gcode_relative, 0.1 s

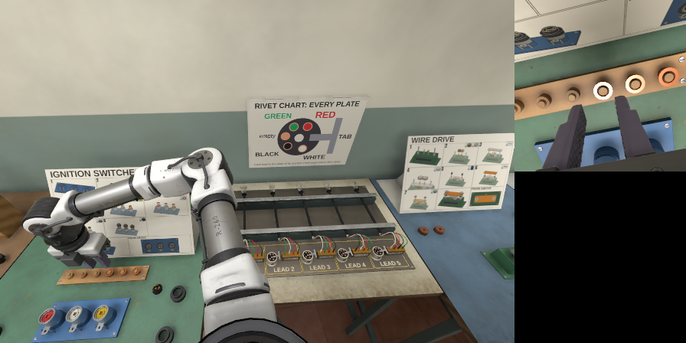R 553 438 78, 0 1 -100, 1 -100 -1, 30. Base. Camera 254 -4 677, 75 -4 -66, -5 -100 0

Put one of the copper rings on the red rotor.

G91 G1 X0.1 Y-1.1 Z-13.0
